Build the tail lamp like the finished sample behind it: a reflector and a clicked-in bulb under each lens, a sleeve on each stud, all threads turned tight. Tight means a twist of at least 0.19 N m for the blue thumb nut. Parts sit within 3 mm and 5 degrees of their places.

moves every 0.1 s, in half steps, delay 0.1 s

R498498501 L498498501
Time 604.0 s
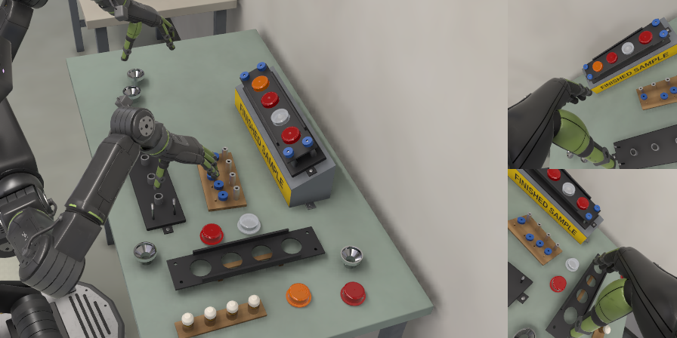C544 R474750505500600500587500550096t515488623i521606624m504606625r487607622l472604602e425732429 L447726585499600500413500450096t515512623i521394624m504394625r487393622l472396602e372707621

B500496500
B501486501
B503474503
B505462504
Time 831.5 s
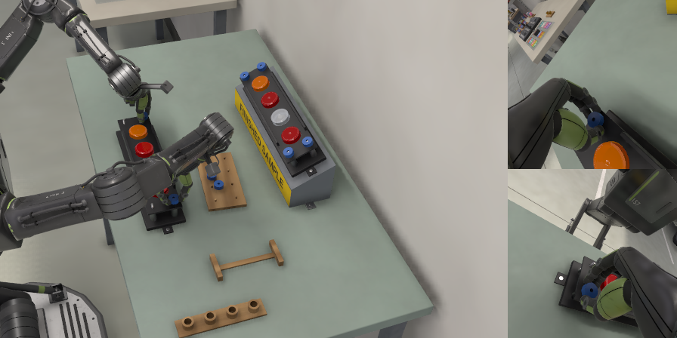C544 R465794530501600500400500493016t515530624i523560624m505562624r490540559l479540553e445740479 L437795608498600500487499401017t515469623i524436625m506437624r491459559l479460554e377720627

R498498500500604500500e495534399 L500494498498598500500t502486495i499510497m500505498r499499498
R498498500500604500500t502526490r499501499l500501499 L500494498498598500500t502483494i499511496m500507497l500499499
R498498500500604500500 L498494498500600498500t503480493i498512496m500508497r499499499l500499499
R500498500500602498500 L498494498500598498500t504477491i498513496m500509496r500498499e434546558
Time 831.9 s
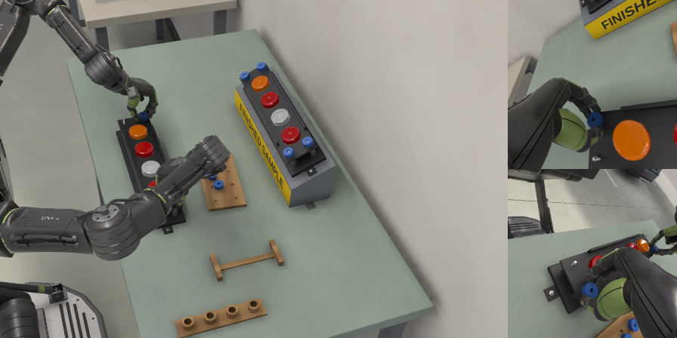C544 R465794530500600499424500565016t515530624i523561625m505562624r490541557l478541552e443745458 L437795608498600500423498436017t515469623i524436625m506437624r490458556l478459552e363724641

R500498498500598498500r500501499 L500494498498592500500
R500498498502594498500 L500494498498588500500t504480493i498512496m499508497
R502498498502590498500e459462458 L500494498500586498500t503479492i498513496m499509496
R502498498500588500500 L500494498500582498500t503478491e490568531
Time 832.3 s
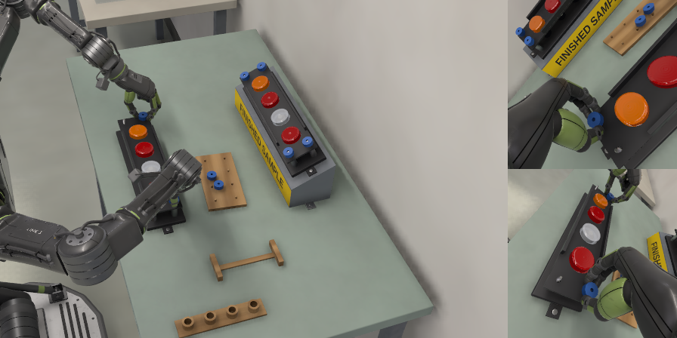C544 R465794530500600500495500600016t514531624i523561625m505563624r490542556l478542551e433740440 L437795608498600500400498508017t515468623i524436625m506438624r490457555l478458551e350737654

R502496496500582500500 L500494498500576498500t503475490i498516495m500511496e507580527
R502496496500576498500 L500496500500572500500e518576518
R502496496500572498500 L498496498500568500500
R502496496500570500500e475436537 L498496498500568500500
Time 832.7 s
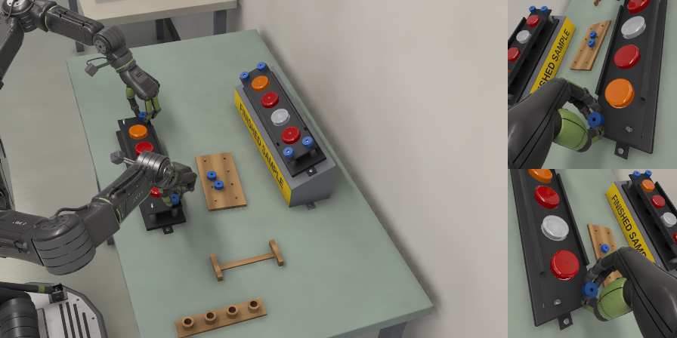C544 R465794531499600500546500589016t514531624i523561625m505563624r490542556l478542551e427729440 L437795608499600500416499555016t517468623i525437625m505439624r490457555l478458551e352750657

R503496494498570500500e492464533 L498496498500568500500
R501496494498574500500e510488532 L498496498502570500500
R501496496498588500500e529506540 L498496498502580500500
R502496496498600500500t502524491m500487495r500501499e543518556 L496496498500592500500t500476491
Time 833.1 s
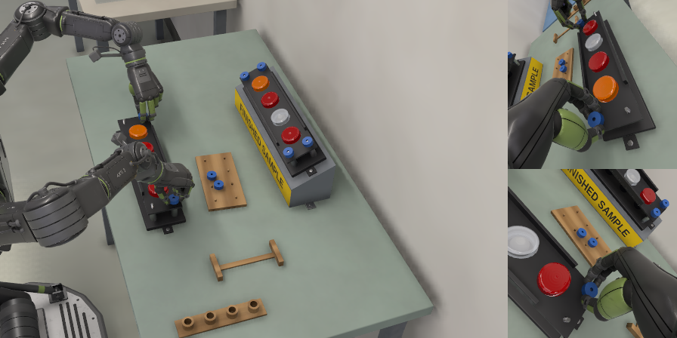C544 R465795531499600501584501554017t515531624i523562625m505563625r490542556l478542551e424721447 L437795608499600500454499589015t517468623i525437625m505439624r490457555l478458551e359755656

R501496494498606500500e538504580 L496498498500598500500
R501496494498606500500 L496498498500600500500
R501496496498606500500 L496498498502600500500
R499496496498604500500e505484601 L496498498502598500500e574496441
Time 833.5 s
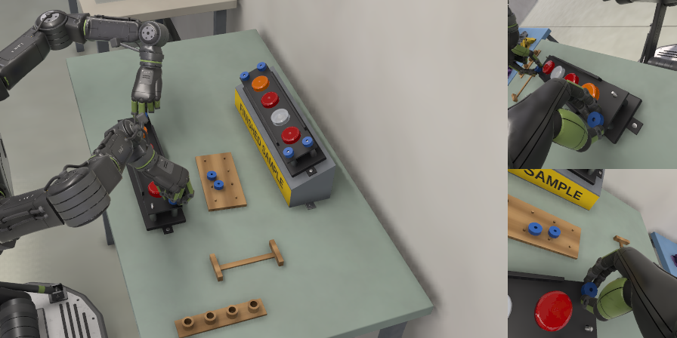C544 R465795531499600501598501482017t515531624i523561625m506563625r490543556l478542551e431721462 L437795608500600500523500597015t516468623i525437625m505438624r490457555l478458551e375757648

R497496496498592500500 L496498498502586502500
R497496496498580502500 L496498498502576502500t502479493i497512496m501508497e543464449
R497496496498568502500 L496498498500566500500e529436451
R495496495498550502500 L496498498500548500500t502477491i497513495m500509496e515440460
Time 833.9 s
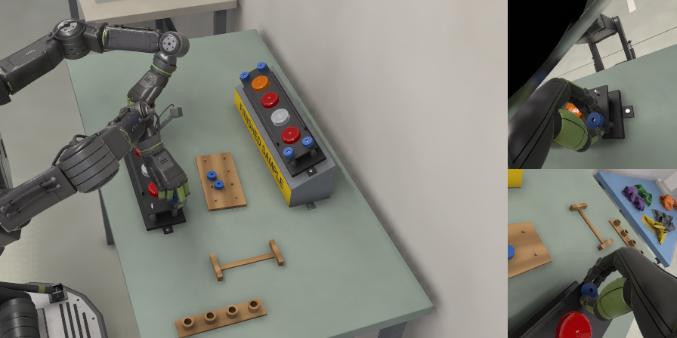C544 R466795531500600501565501424017t515530624i523561625m506562625r490543556l478542551e433719480 L437795608499600500578501563016t515469624i525438625m505438624r490457555l478458551e388754637

R495496495498536502500 L496498499500532500500e512460469
R495496495500532502500t500525490m500489495 L496498499500528500500t502475490e510470473
R495496495500530500500 L496496499500528500500t502474490i497514495m500510496e510474473
R495496495500530500500 L494496499502528500500e509478475
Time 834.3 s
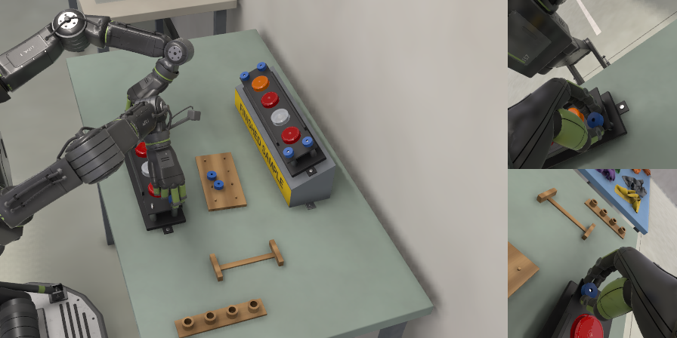C544 R466795531500600501538501407017t515530624i523561625m506562625r490543556l478542551e433720486 L437795608499600500593501538016t515469624i524438625m505438624r490457555l478458551e391743630

R494496497500530502500 L494498499502528500500e509480477
R494496497500524502500t501517495i499493498m500493497 L496498499500522500500t501483494i498509497m501506497
R494496497498508502500t500504499i500499499m500498499 L496498499500508500500t500496499i500502500m500501500e503494490
R494496497498482502500t501499500i500502500m500501500 L496498499500482498500t500501500i500498500m500498500e498498500
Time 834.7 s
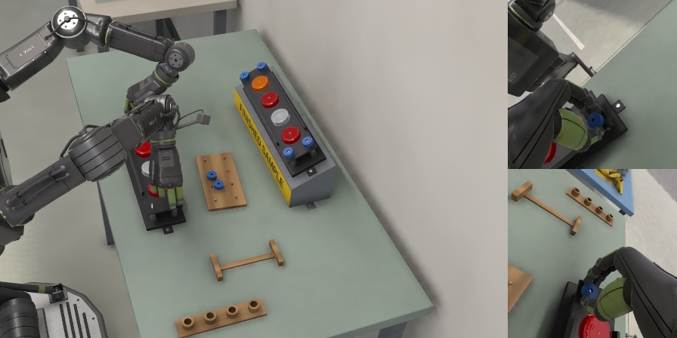C544 R466795530501600501518501402017t514530624i523560624m507562624r490543556l478542551e434721489 L437795608499600500598501519016t515469624i524438625m505439625r490457555l478458551e392739626

R494496497500438502500t501497500i500504500m500504500 L496498499502442498500t500503500i500497500m500496500
R496496499502404502500t500495499i500507500m500507500r500499501l500500501e491482444 L496498499502408500500t500506500i500494500m500493500r500501501l500500501e471522549
R496496499500390502500t498495500i500507501r500498504l501498503 L498498500500394500500t501506500i500494500m500493500r500502504l500502504e457528567
R498498502500388500500t499497500i500505501m500504501l501498505 L498498500500394500500t501505500m501495500l500501503e442530573
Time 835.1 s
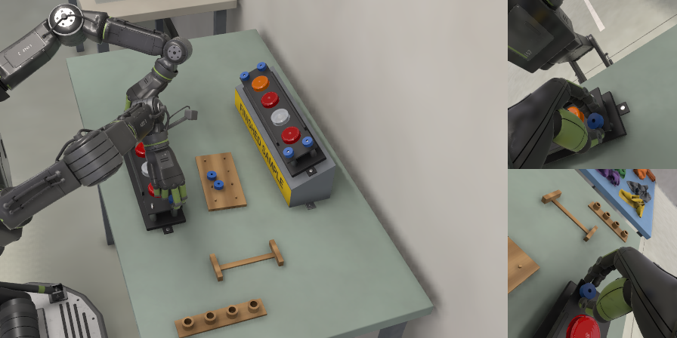C544 R465794530500600501554501416026t516525624i523565624m507566625r490543556l478542551e433719482 L437795608499600501584500554025t514474624i524434625m505434625r490457556l478458551e388740630

R498500500500390500500i500503501r500499506l500499504 L498498498500394500500t501502500r500502506l501501505e430534576
R498498498500392500500t500501500r500499505 L500498498500392498500r500501504e420532572
R498498498500392500500r500499504l500500502 L500498498500392498500t500499500m500499501r500500504l500500503
R498498498500392500500r500500502e494550394 L500498498500396498500r500500502l500500502
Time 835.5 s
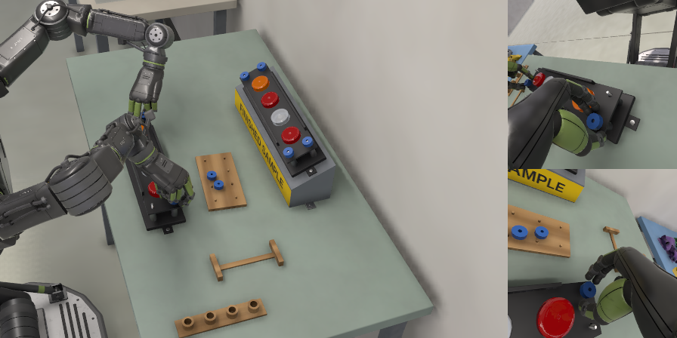C544 R465794530499600500599501483033t515522624i523570626m507570625r490540563l478540556e431721462 L437795608499600501521499598033t515478624i524430625m507430624r490460562l478460557e374746646

R498500498500400500500r500500502l501500502 L501496496500404498500r500500502
R498500498502406502500 L498496498500410498500r500500502e433472518
R500500498502412502500 L498496498500416498500r500500502l501501501
R502498498502416500500l500499501e507564459 L498496498500420498500
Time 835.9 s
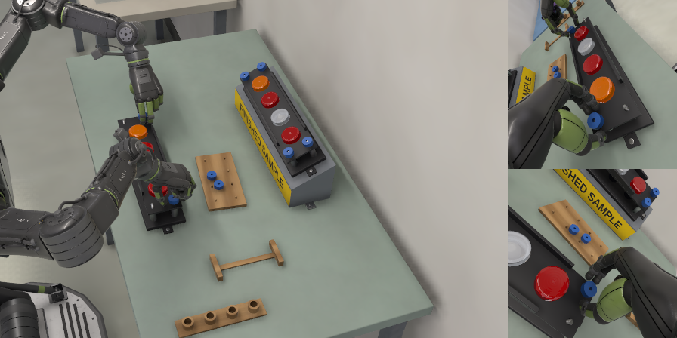C544 R465794530499600500583501556033t515523624i523570626m507570625r490540565l479540558e430732442 L437795608498600501450498587033t515477624i524430625m507429625r490459565l478460559e357743653

R500498498500418500500e519578474 L498498498498424500500
R500500498500420500500e526580489 L499496496498426500500
R498500498500424500500e528572506 L499496496500428500500
R498500498500424500500 L498496498500428500500
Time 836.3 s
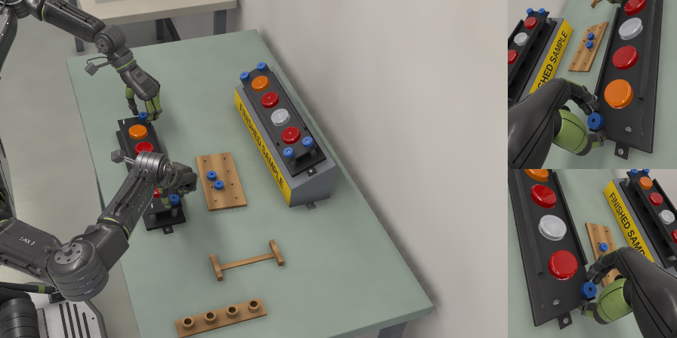C544 R465794530499600500535501594033t515523624i523570626m507570625r490540566l478539559e433747436 L437795608498600500411498545033t515477624i524430625m507429625r490460566l479461559e350732651

R498498500502424500500 L498498498500428500500e509448461
R498498502502424500500 L498498500500428500500e519478478
R498500502500422500500 L500498500500424500500e534500488
R498498502500408498500 L500498502500412500500e554512491
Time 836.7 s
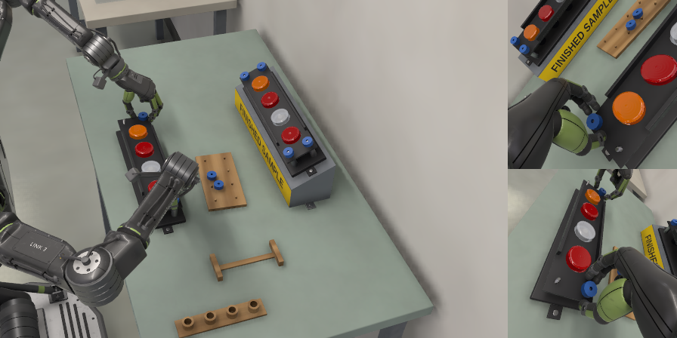C544 R465794530499600500473500596033t515523624i523570626m507570625r490540566l478539559e440756445 L437795608498600500401498486033t515477624i524430625m507429625r490460566l479461559e353722643

R498498500500396498500 L500498500500400500500e571512481
R498498500500390500500 L500498500500394500500
R498498500500390500500 L498500500500394500500
R496498499500390500500 L498498498502394500500
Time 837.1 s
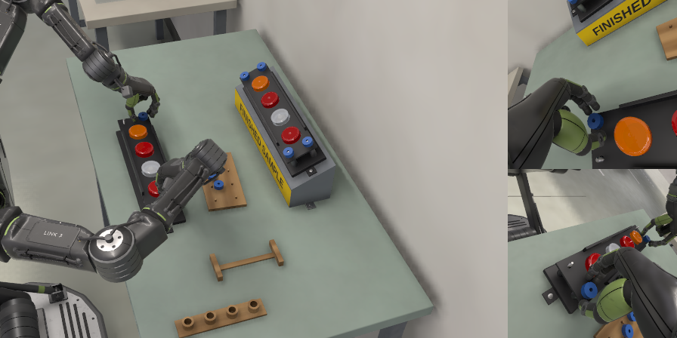C544 R465794530500600500419500559033t515523624i523570626m507570625r490540566l478539559e446757459 L437795608499600499429499430033t515477624i524430625m507429625r490460566l479461559e364722639

R496500499498394498500e506468594 L496498498502398502500e570488428
R498498502498404498500e490424579 L498498500500410502500
R498494500498416498500e479406572 L498500502500420500500
R498494498500434498500t500510500i500488500m500489500e477424555 L496500499500436500500t500490500i499511500m500511500
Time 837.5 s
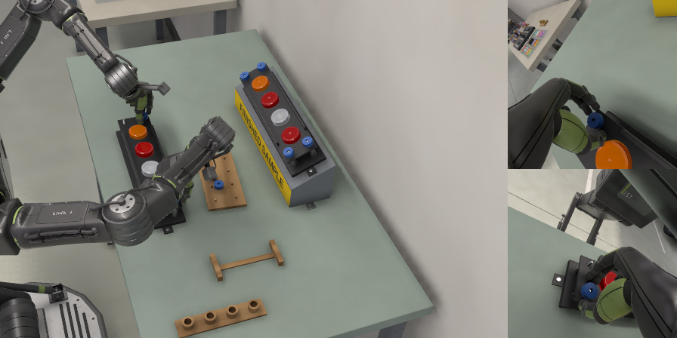C544 R465795530499600501401500485033t515523624i523570626m507570625r490540566l478539559e448750478 L437795608499600500495500400033t515477624i524430625m507429625r490460566l479461559e378719625

R498496498500460500500t500512500m500488500 L496500499500460500500t500489500i499512500m500512500
R498498498500482500500i500493499m500494499e494484517 L498498500500482500500t500492500i500505500m500505500
R498500500500494500500t501505499i500497499m499498499 Lt501496498i499502498m500500498r500500499
Rt501515495i499492497m499494497r500500498l501501499 Lt502486495i498506497m499505496r500500497l500500498
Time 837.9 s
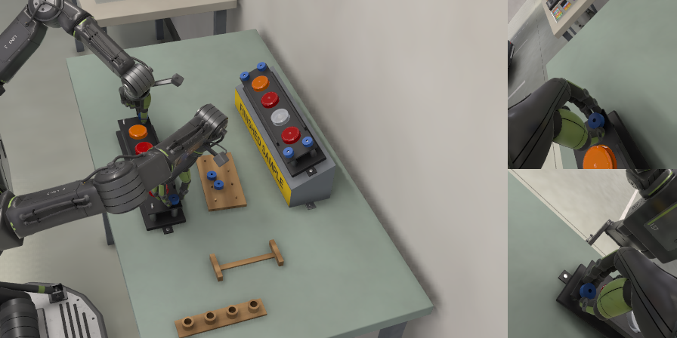C544 R465794530500600500412500453020t515527625i524562626m507562626r490540566l478539559e444740485 L437795608499600500528500404019t515471625i524436626m507437626r490460566l479461559e383721620

Rt502525490i498486495m499488494r500500497l501500497 Lt502484494i498509497m499508496
Rt503529489i497485495m499487494r500500497l501500497 Lt502483495i499511497m499509497r500500497l501500497
Rt503529489i497484494r500500497 Lr500500497
Rr500500497l501500498 Lr500500497l501499497
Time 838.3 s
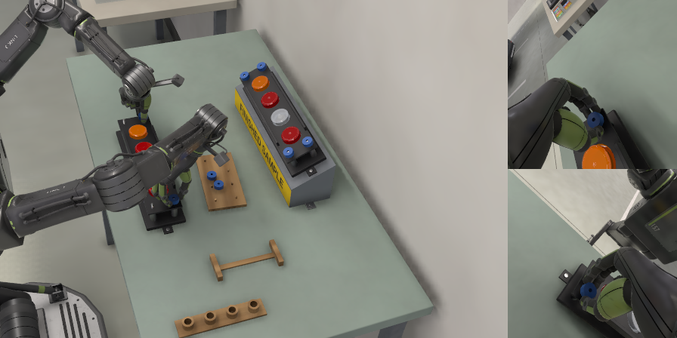C544 R465794530500600500412500453017t515529624i524561625m506561625r490540563l479539557e444739486 L437795608499600500528500404017t514469623i523436625m506437624r490460563l479461557e383721620

Rr500500497l500500498 L498496500m500507497r500500497
Rr500500497l500500498 Lr500500497l500500498
Rr500501497l500500498 Ll500500498
Lr500499497l500500498
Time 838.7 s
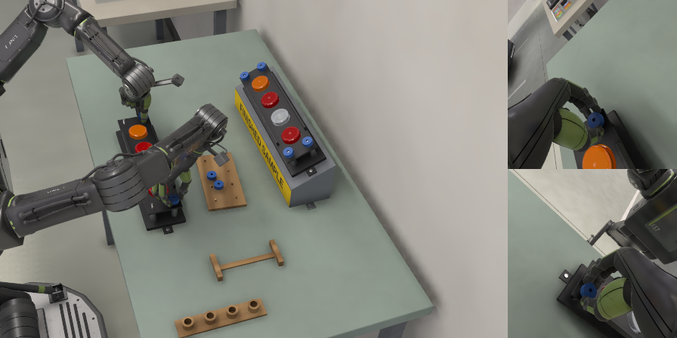C544 R465794530500600500412500453017t514529624i524561625m505560625r490540560l479539554e444739486 L437795608499600500528500404017t514469624i524436625m506438625r490460560l479460554e383721620

Rl500501498
R496498498500504500500r499501499 L498496500500504500500
R496498498500538500500 L498496500500536500500t503483494r499499499l500499499
R498498500500578498500e503504460 L498494500500576498500
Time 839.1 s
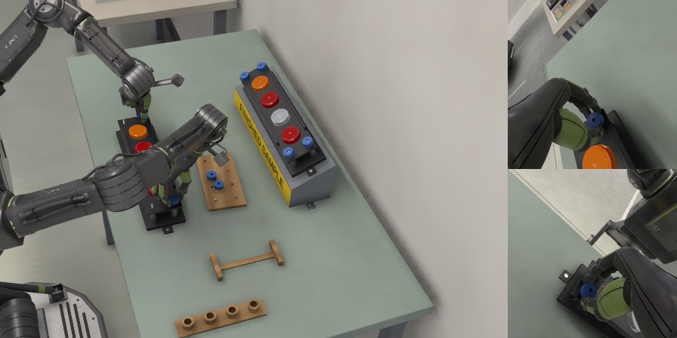C544 R465794530500600500410500457017t514529624i524561625m505560625r490541557l479540552e444740484 L437795608499600500523500403017t514469624i524437625m506438624r491459557l479460552e382720622

R498498500500600498500t505529489r500501499l500501499 L498494500500596498500
R498498498500604500500e505524414 L498494500500598498500t503481494i498511497r500498499l500499499e440500559
R498500498500604500500e503538400 L498494500498598498500t503479493i498512496m500508497
R498500498500604500500e493538396 L498494498498598500500t503476491i497514495m500509496
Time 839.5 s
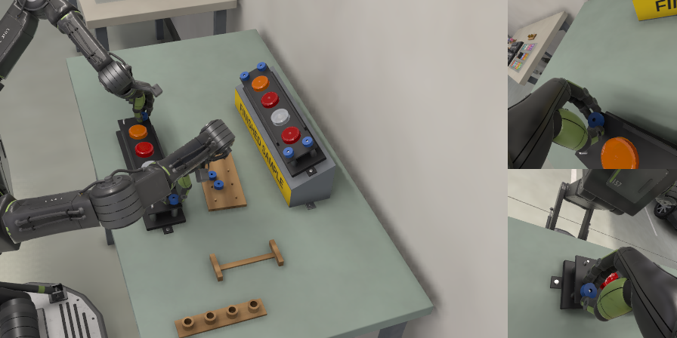C544 R465794530500600500402500518017t514529624i524561625m505561625r490542556l478541551e445742473 L437795608499600500464500407017t515469624i524436625m506438624r490458556l478459551e373720631

R498498498500604500500 L498494498500598498500t503475490i497515495m500510496
R500498498502602498500 L498494498500596498500e431542564
R498498498502578498500 L498494498500574498500
R499498496502550498500 L498494498500546498500
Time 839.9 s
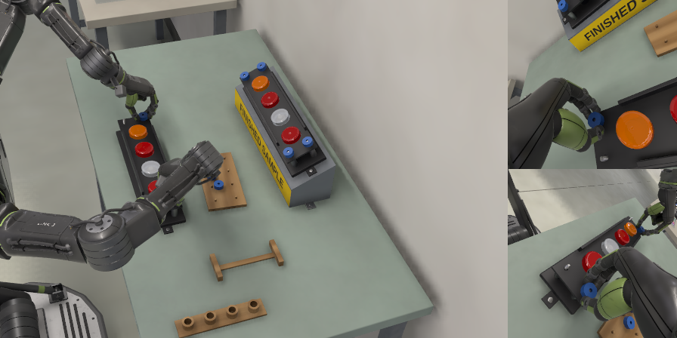C544 R465794531500600499442501581016t514529624i524561625m505561625r490542556l478541551e441745452 L437795608499600500411499455016t516468624i523436626m506438625r490457556l478458550e358727645

R501498496500534500500 L500494498500532500500
R499498496500530500500 L500494498500530500500t502476490
R499498496500532498500 L498494498500530500500
R499498496500532498500e484484482 L498494498500528500500
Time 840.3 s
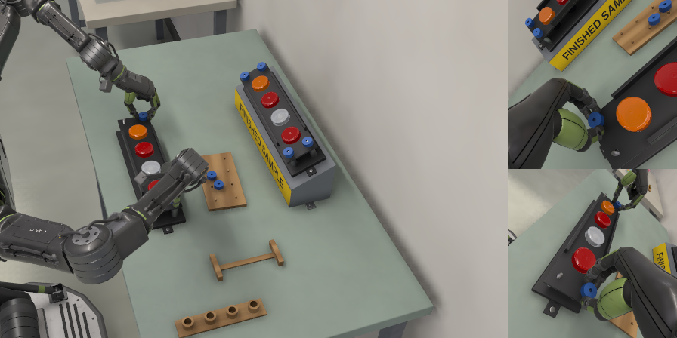C544 R465794531499600500470500595016t514530624i524561625m505561625r490542556l478541551e437744445 L437795608499600500401499483016t516469624i523436626m506438625r490457556l478458550e353732650

R501498496500538498500 L498494498500536500500
R501498496498558498500 L498494498498556500500
R499498496498576500500e466456481 L498494498498572500500e492560527
R499498496500580498500 L498494498500576498500t501476491e505576527
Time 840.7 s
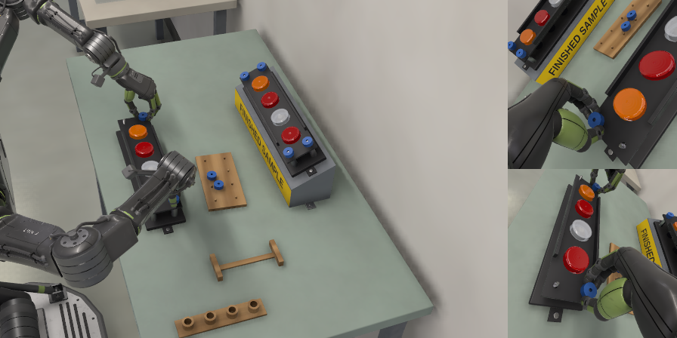C544 R465794531500600500502500600016t514530624i524561626m505561625r490542556l478541551e433740440 L437795608498600500401499514016t516469623i523436626m506438625r490457556l478458550e350737654

R499498496500576498500t505528489i497483494r500501499l500501500 L498494500500572498500e518576518
R499498494500574498500 L498494500500570498500
R499498494498572500500e478442531 L498494500500570498500
R499498496498570500500e498470530 L496494499502568500500
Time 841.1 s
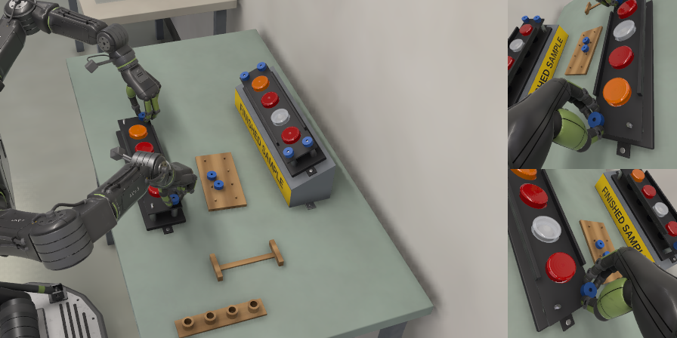C544 R465794531499600501556500583016t515530624i525562626m505561625r490543556l478542551e425727441 L437795608499600499422500563016t515468624i523436626m506438625r490457556l478458550e352752658

R499498496498572498500t503527490i496481493m501487495e515494528 L496494498502568500500e548522488
R499498496498584498500e529510538 L498496498502580500500
R498496498498598500500e541514558 L496496499500594500500t501480492i499514495m500509496
R498496498498604500500 L496496499500600500500t500485495i499512496m500507497
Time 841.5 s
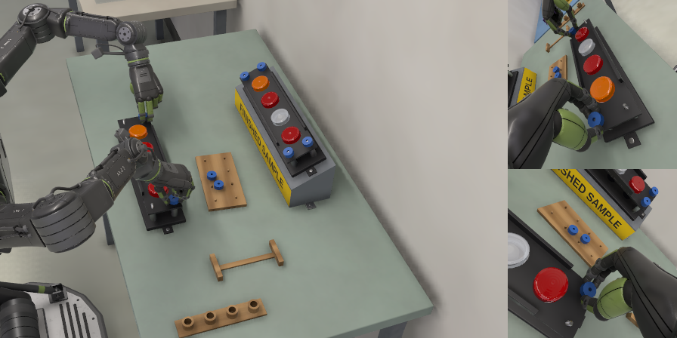C544 R465794530499600501592500540017t515530624i524562626m507562625r490543556l478542551e428724447 L437795608499600500466500594016t515468623i523436626m506438625r490457556l478458550e362756655

R498496498498604500500 L496496499500600500500t501483495m500508497e581496452
R496496498498604500500t504528489i496483493m498489495 L496496499500598500500t501484495m500507497
R496496498498602500500 L496496499500596500500t502484495e572492443
R496496498498590500500 L496496499500588500500
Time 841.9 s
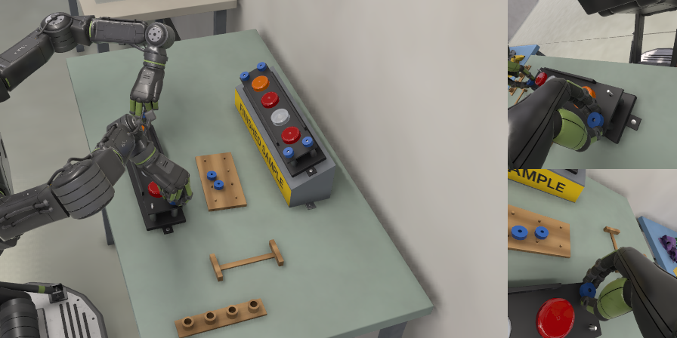C544 R465795530499600501593501464017t515529624i524561626m507561625r490543556l478542551e432721467 L437795608499600499538501592017t513469624i524436625m506437625r490457556l478458550e379757646

R496496498500580500500 L494496497502578500500e545468449
R496496498500576500500 L494498497502574500500e532428444
R496496498500580500500e500506561 L494496499500578500500t504481493m500508497e527408433
R496496498500580500500t503524491i499485494m500491496 L496496499500578500500t504481494i498510497e523420428
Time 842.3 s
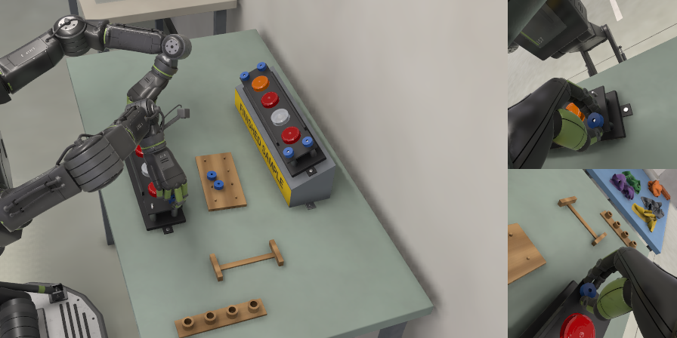C544 R465795530499600500547501412017t515529624i522562626m506560625r490543556l478542551e434721485 L437795608499600499588501547017t513469624i524437625m506438625r490457556l478458550e390744631

R496496498500552498500t501511497i500494498m500496498 L496496499500550500500t501492498i499504499m500503499e514454453
R496496498500510500500t500499500i499501500m500501500 L496496499500510500500t499501500i500499500m500499500
R498496500500458500500t500498500i499503500m500503500 L496496501502460500500t499503500i500497500m500497500
R498496500500414500500t500496500i499505500m500505500e490484454 L496498501502420500500t499504500i500495500m500495500
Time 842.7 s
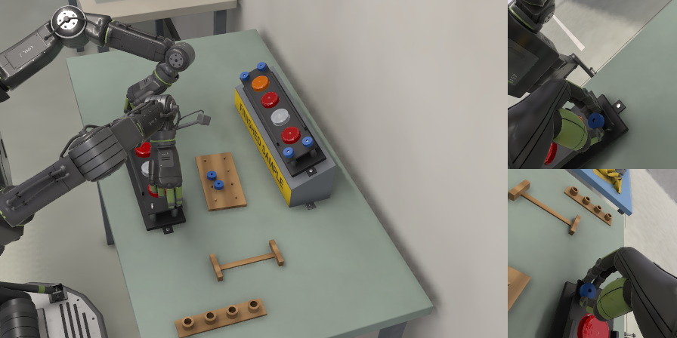C544 R465795530499600500523500403020t515527625i523563626m506561625r490543556l478542551e434721487 L437795608499600500597501525020t513471624i524436625m506437625r490457556l478458550e391738627

R498496500500392500500t500493500i500509500m500510500r500499504l501498503 L496498499502400498500t501506500i500494500m500493500r500502504l500501503e460526561
R498498500500390500500t500495500i501507500l500499503 L496498499500394500500t503505500e444532575
R500498500502390500500t500498500i501504500m500504500r500498507l501498505 L498498500500392500500t502503500r500502507l501502506e433534578
R500498500502390500500t500501500i501500500l500499503 L500498500500392500500t501500500i500499500r500500504l501501503e424534575
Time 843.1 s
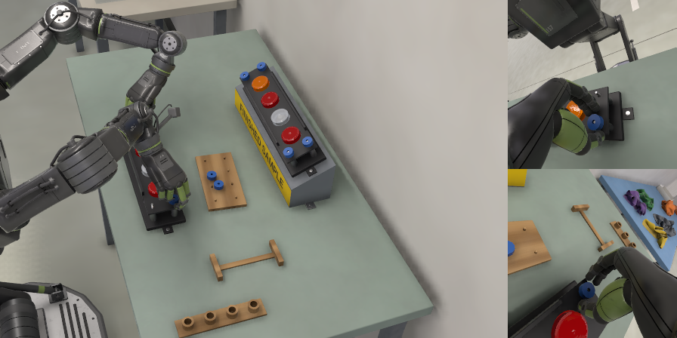C544 R465794530499600500579500439034t515522625i523571626m506570625r490542559l478541553e432719476 L437794608499600500564501577032t513477624i524430625m506430625r490458559l478459553e384742637

R498498498500390500500m501500500r500500503 L500496498500392498500r500500504
R496498498500390500500r500500502l500500502e494544392 L498498498500394498500l500500502
R498498498502396500500r500500502 L498496498500400498500t501500500r500500502
R500498498502404500500 L498496498498408498500r500500502
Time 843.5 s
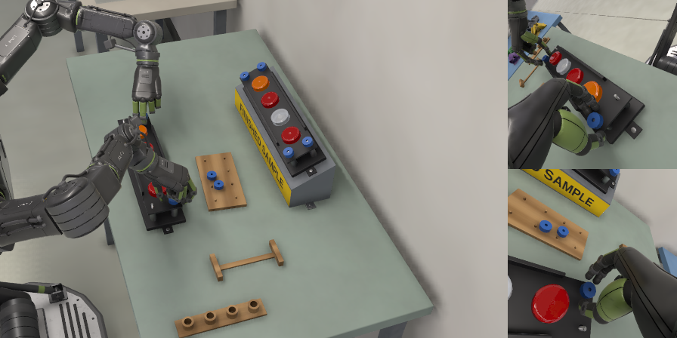C544 R465794530499600499598501517034t515522625i524571626m506571625r490541564l478540557e431725452 L437795608498600501489499599033t514477624i524429625m506429625r490459564l479460556e366745651

R500502498500410500500r500500502l501500502e496550441 L500498498498414500500l500500502e438472512
R500500498500416500500e502556456 L500498498500418500500r500501501
R500498498502418500500e514574468 L498496498500422500500
R498500498502420500500e523584481 L497496496500424500500
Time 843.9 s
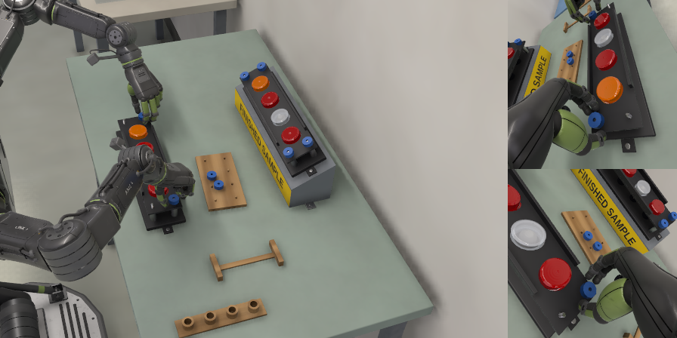C544 R465794530500600499565501576034t515523625i524571626m507571625r490541566l479539559e430737439 L437795608499600500430499572033t515477624i524429625m506429625r490459566l478461559e353739653

R498500498500422500500e528578500 L499496496500426500500
R498500498500422500500e530572514 L499498496500428500500
R498498498500424500500e531562526 L498498498500430500500
R498500500500426500500 L498498498500430500500e515438445
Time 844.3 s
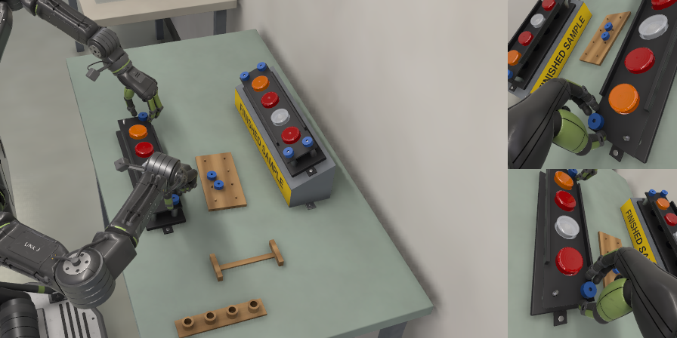C544 R465794530499600500513500599034t515523625i524571626m507571625r490541566l479540559e436753437 L437795608499600500403499524033t515477624i524429625m506429625r490460566l478461559e349724646

R498498500500424500500 L498496500500428500500e522470467
R498498502500414500500 L498498500500416500500e539496483
R498500502500400500500 L500500502500402500500e560514490
R498498502500392500500 L502498502500396500500e578528488
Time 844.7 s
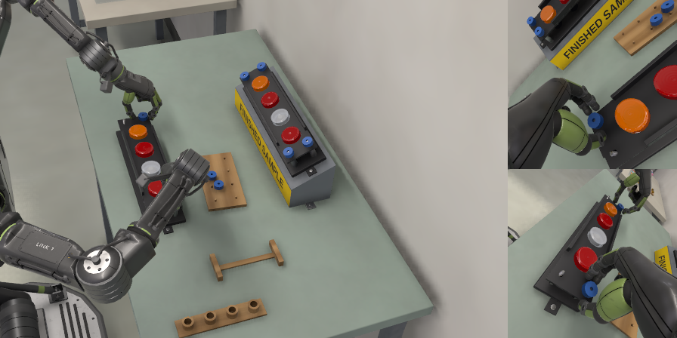C544 R465794530499600500455500589034t515523625i524571626m507571625r490541566l479540559e442759447 L437795608499600500405499469033t515477624i524429625m506429625r490460566l478461559e354716638

R498498502500388500500 L500498500500394500500e585532481
R498498500500388498500e519490599 L498500500500394500500
R498498500500390498500e510466596 L496500499500394502500
R496496499498402498500e495430582 L496498498500404502500
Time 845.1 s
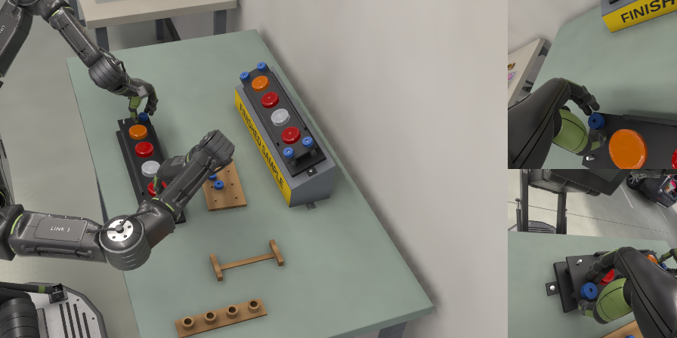C544 R465795530499600501404499528034t515523625i524571626m507571625r490541566l479540559e448759468 L437795608500600500454500411033t515477624i524429625m506429625r490460566l478461559e370720633

R496496499498414498500e483408572 L496498498500418502500
R498494498498424498500t500505500i500493500m500495500e476414563 L496498499500428502500t500496500i500505500m500504500
R500496498500448500500t500513500i500487500m500488500e480446544 L496500499500450500500t500489500i500512500m500511500
R500498500500474500500i500493499 L498500500500474500500t500489500i500511500m500511500
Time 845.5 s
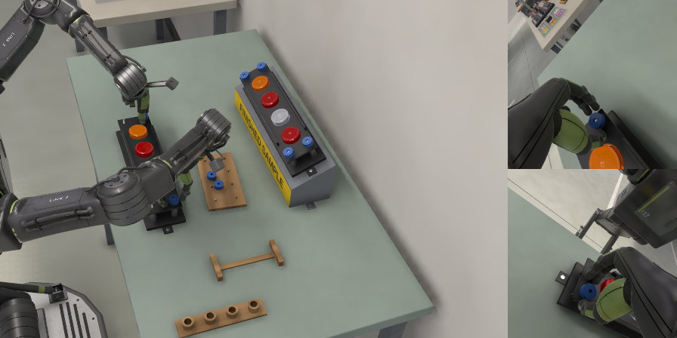C544 R465794530500600500407500463031t515524625i524569626m507570625r490541566l479540559e446743483 L437794608499600500517500401031t515476624i524431625m506430625r490460566l478461559e381720622

R498498500500490500500t500499500i500494499m500495500 Lt500496500i500506500m500505500
Rt500506497i499495498m499497498r500500499 L500498500500498500500t501497499i499504499m500501499
Rt501518494i499490497m499492496r500500497l500500498 Lt502486496i498509497m500506497r500500498l501500498
Rt502529490i498487496m499489495 Lt503475491i497514495m499511495r500500497
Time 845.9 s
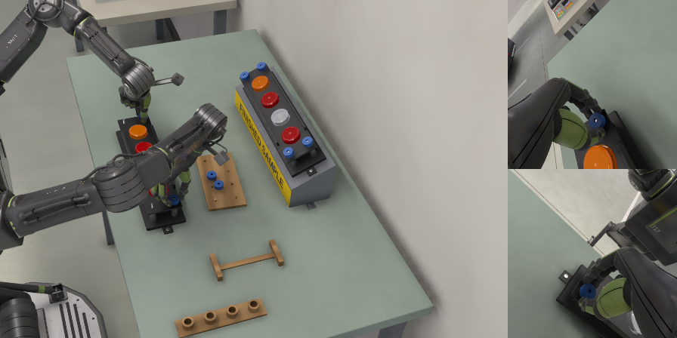C544 R465794530500600500412500452020t516527625i524560625m506562626r490541566l479540559e444740486 L437794608499600500528500404019t515471625i524437626m506438626r490460566l478461559e383721620

R498498500500504500500t501524492i498490497m500491496r500500497l501500497 L498498498500506500500t504472489i497516494m499513494r500500497l501500497
R498498500500538498500t501522493i498491497r500500497e500498486 L498498498500538500500t504471489i498517494m499513494r500500497
R498498500500580498500t501523492i498490496r500500497l501500498 L498498500498576500500t504472489r500500497l500500498
R496500499500600498500t502524492i498489496m499489495r500500497l500500498 L498496498498594498500r500500497l500500498
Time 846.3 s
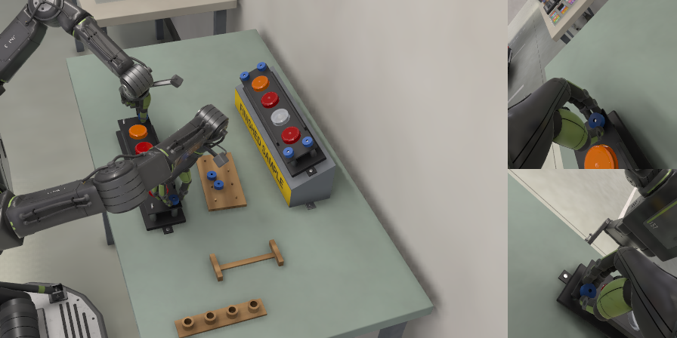C544 R465794530500600500407500462017t515529624i524560625m506562625r490540562l479540556e444740484 L437795608499600500517500401016t514469624i524438626m506439625r490460563l479461556e382720622

R498500500500602500500r500500497l500500498e503520416 L498496498500598498500t505472489r500500497l500499498
R498500498500604500500t503526491l500500498e500532403 L498496498500600498500
R498500498500604500500t504527490i497488496m500488495r500501497l500501498e491534396 L498496498498600500500r500499497l500499498
R498498498500604500500t504528489i497487495m500487494l500501498 L499496496498598500500
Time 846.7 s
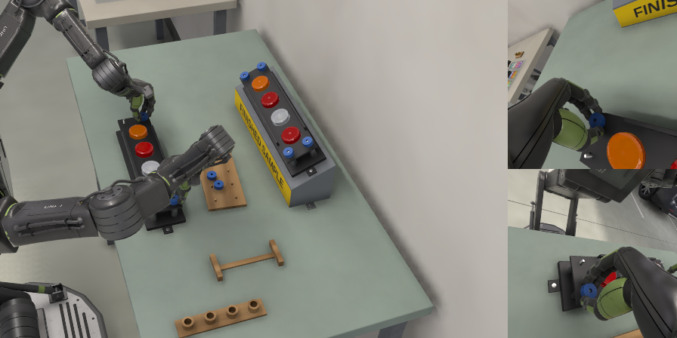C544 R465794530500600499411500545016t514530624i524559625m506562625r491540559l479540553e444745462 L437795608499600500440499420016t514469624i525438626m506439625r490460559l479460554e365723639

R500498498500604498500t505529489 L499496496500598498500e431542564
R500498498500600498500r499501499l500501499 L498496498500596498500i496518493r499499499l500499498
R500498498500596498500 L498496498498592500500
R501498496500592498500e460470448 L498496498498588500500
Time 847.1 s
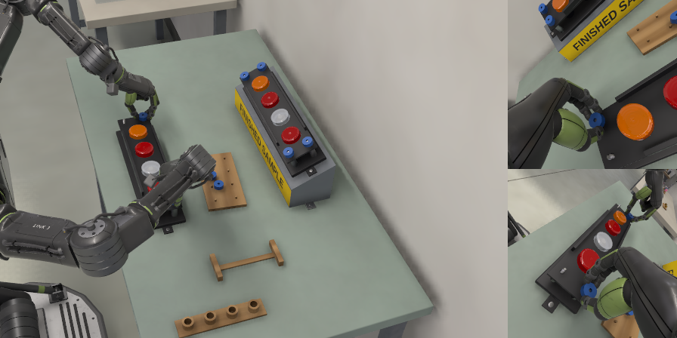C544 R465794530500600499458501591016t514530624i524559625m506562625r490541557l479541552e439744448 L437795608499600501404499472016t514469624i525438626m506439625r490459557l478459552e355730649

R501498496500590498500i497486495r500501499 L498496498498584500500r500498499e478556531
R501498496500586498500 L498496498500580500500e496572530
R501498496500580498500 L496496498500574500500e511578524
R501498496500576500500 L496496499498572502500e522572515
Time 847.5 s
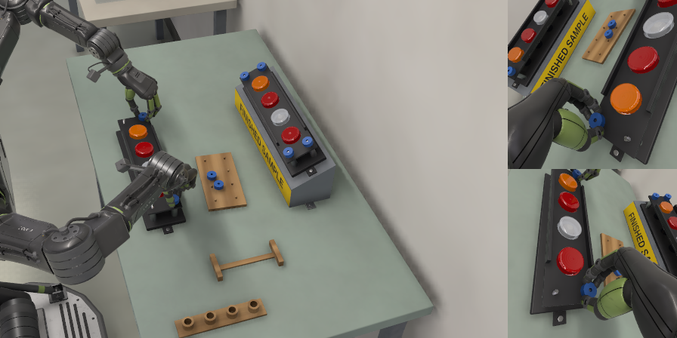C544 R465794531499600500523500597016t514531624i525560626m506563625r490542556l478542551e430736439 L437795608499600501406499534016t515469624i525438626m506440625r490457556l478458551e350743656

R501498496498574500500 L496496499498570502500
R501498496498572500500e476438541 L496496499500568502500
R501498496498572498500e496472534 L494496497500568502500
R501498496498578500500t506527489i496485494m499485493e516496532 L496496498500574502500t499475490i495520492m500511495
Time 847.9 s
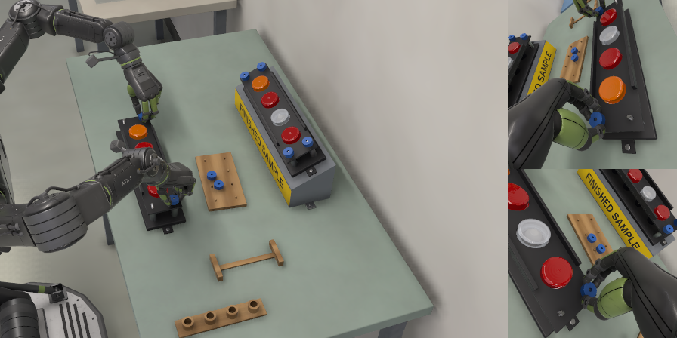C544 R465794531499600500575501566016t514531624i525560626m506563625r490542556l478542551e424720446 L437795608500600500441500580014t519468624i525436626m505440625r490457556l478458551e357755657

R501498496498590500500e535510543 L494498497500586502500
R501496496498586500500e540518550 L494498497500582502500
R501496496498564498500e529512542 L494498497500560502500t496475490i497521492m501511495
R499496494498546500500t509528489 L492498499502542502500
